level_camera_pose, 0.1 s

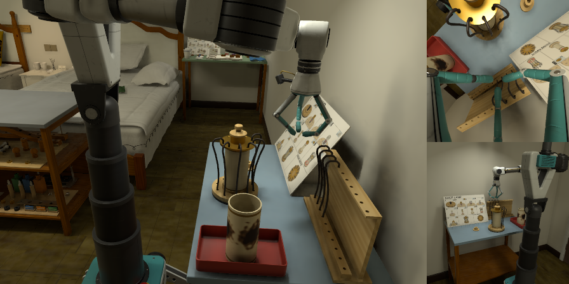R 257 364 819, 0 100 0, 94 0 33, 22, tips 0 -17 168, 15 9 167, -15 9 168. Base. Camera 601, 1 42 91, 100 -2 0
R564591455500600500594500533022t500500500i500500500m500500500 B500500500

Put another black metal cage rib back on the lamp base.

R572590448501600500564500577022i500500501
